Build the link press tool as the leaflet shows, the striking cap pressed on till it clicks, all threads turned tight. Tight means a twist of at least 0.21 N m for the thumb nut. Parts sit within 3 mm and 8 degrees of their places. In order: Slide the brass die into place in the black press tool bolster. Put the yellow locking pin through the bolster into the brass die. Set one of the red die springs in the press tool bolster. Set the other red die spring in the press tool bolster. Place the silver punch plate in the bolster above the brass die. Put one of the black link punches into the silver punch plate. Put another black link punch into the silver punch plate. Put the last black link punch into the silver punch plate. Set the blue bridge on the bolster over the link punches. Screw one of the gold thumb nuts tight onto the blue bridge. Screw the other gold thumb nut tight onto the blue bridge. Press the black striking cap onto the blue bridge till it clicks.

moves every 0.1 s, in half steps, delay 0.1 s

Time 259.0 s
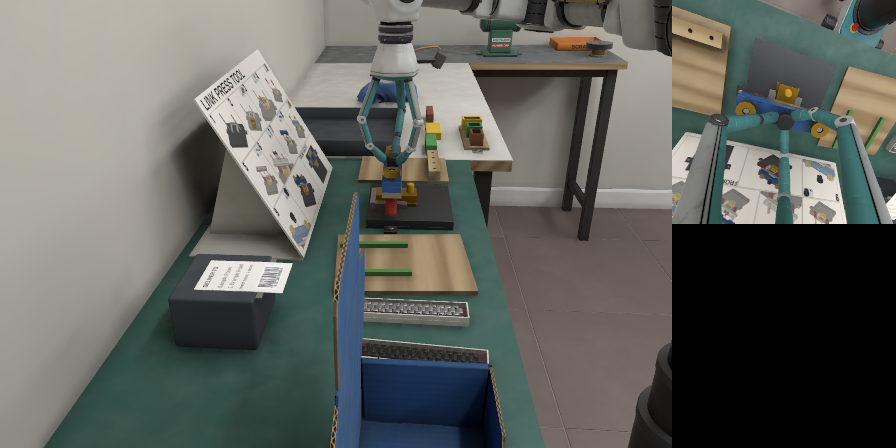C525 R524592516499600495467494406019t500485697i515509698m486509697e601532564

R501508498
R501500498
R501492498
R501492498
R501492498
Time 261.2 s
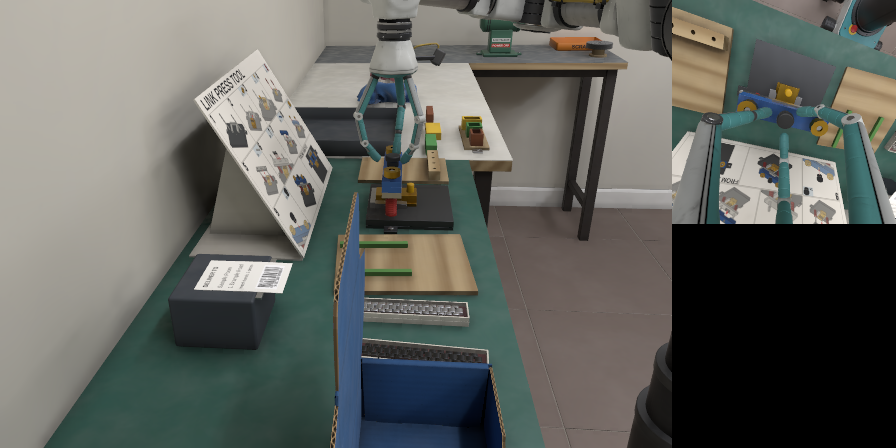C525 R524590516500600495467495406043t500472700i525514700m476514699e600532564

R508430496503500500500e499478502
R519416494
R533406492506500499500
R539410491508500499500
R538424493508500499500
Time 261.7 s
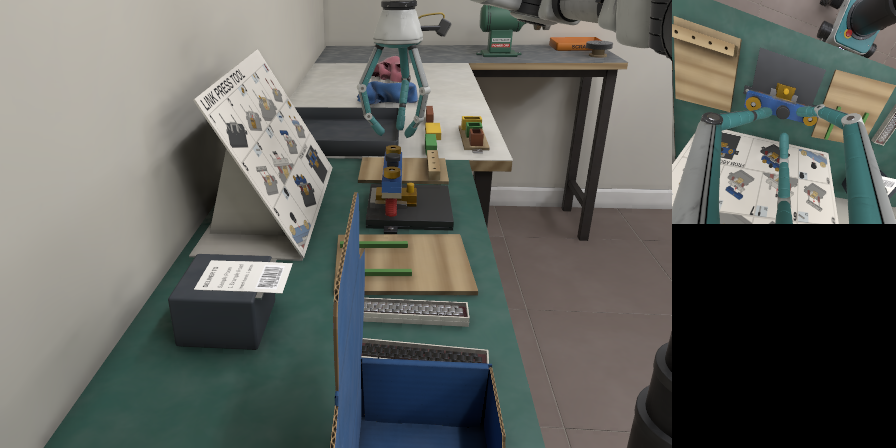C525 R527575516499600497467497406043t500472700i525514700m476514699e600527564

R526446495
R515470496
hold
hold
hold
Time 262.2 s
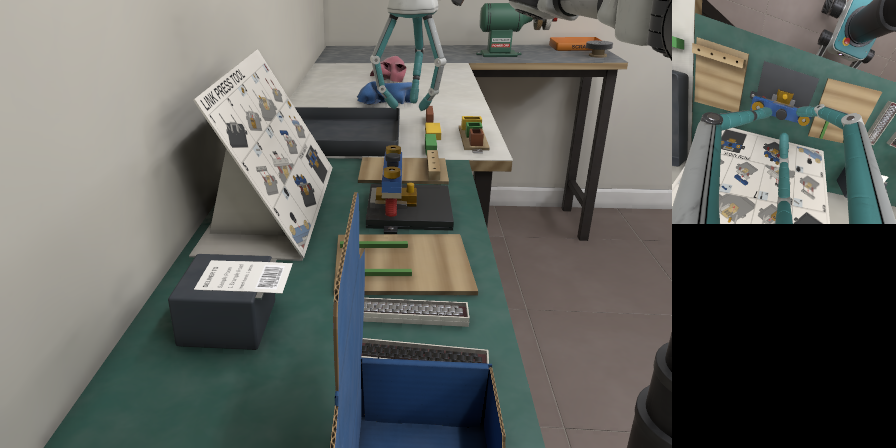C525 R531566516500600500467500406043t500472700i525514700m476514699e599525564

hold
hold
hold
hold
hold
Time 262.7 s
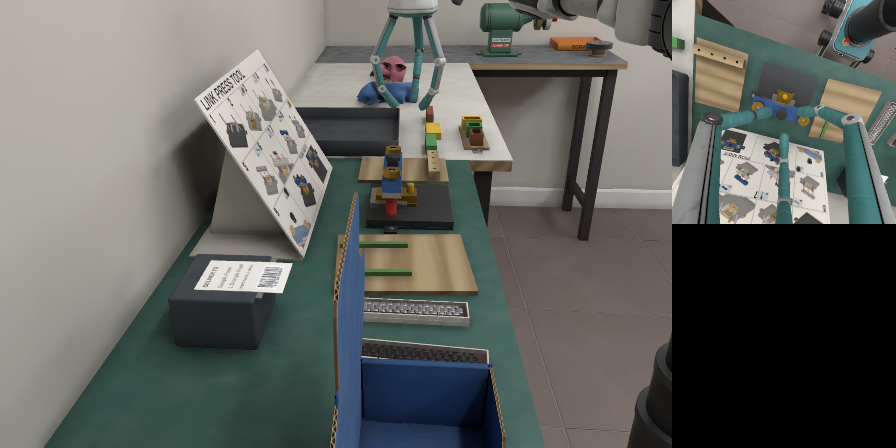C525 R531566516500600500467500406043t500472700i525514700m476514699e599525564

hold
hold
hold
hold
hold
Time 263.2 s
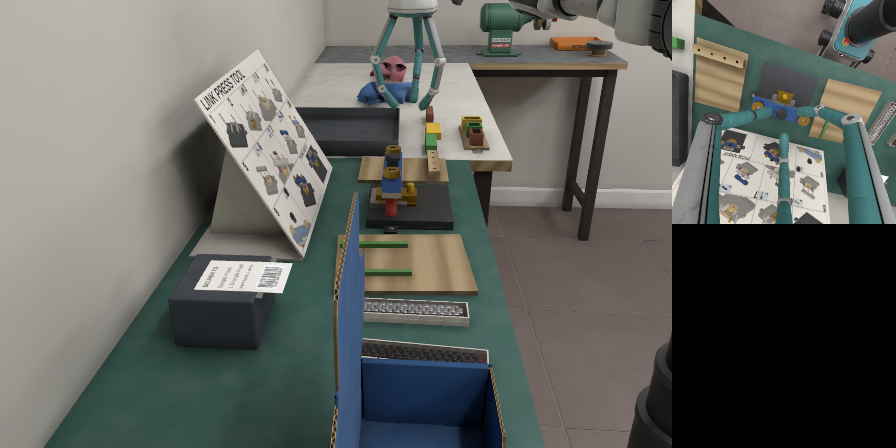C525 R531566516500600500467500406043t500472700i525514700m476514699e599525564

done
